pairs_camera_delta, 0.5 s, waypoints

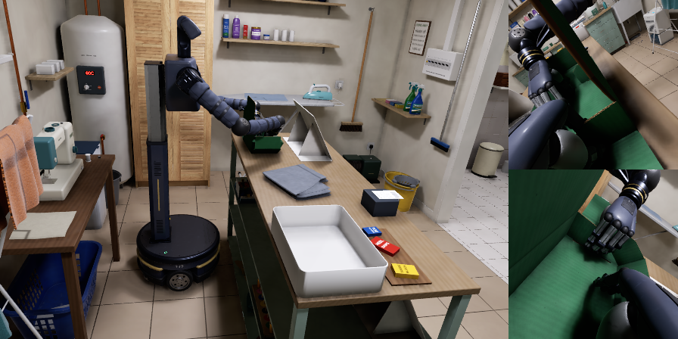R 72 -145 2255, -18 89 42, -16 -44 88, 96, tips 13 -13 122, 21 105 125, 3 106 126, -12 107 122, -28 105 102. L -7 -208 2378, -13 98 18, -26 -20 94, 0, tips 17 -40 124, 21 -52 126, 4 -53 124, -13 -48 121, -27 -49 109. Base. Camera 769, 7 -92 -40

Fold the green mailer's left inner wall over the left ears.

R: position x=+5 y=-50 z=-25 rotation rx=-1.2 ry=-1.7 rz=+1.4 thumb thumb_x=+0 thumb_y=+4 thumb_z=+2 index index_x=+0 index_y=+1 index_z=+0 middle middle_x=+3 middle_y=-2 middle_z=+1 ring ring_x=+0 ring_y=-1 ring_z=+0 little little_x=+0 little_y=+0 little_z=+0 | L: position x=-1 y=+23 z=+11 rotation rx=-1.5 ry=-2.2 rz=+5.1 grip=+1 thumb thumb_x=+0 thumb_y=-21 thumb_z=-8 index index_x=-1 index_y=+13 index_z=-6 middle middle_x=+0 middle_y=+3 middle_z=-1 ring ring_x=+0 ring_y=+0 ring_z=+0 little little_x=+0 little_y=+0 little_z=+0 | base forward=+0 left=+0 turn_left=+0.0
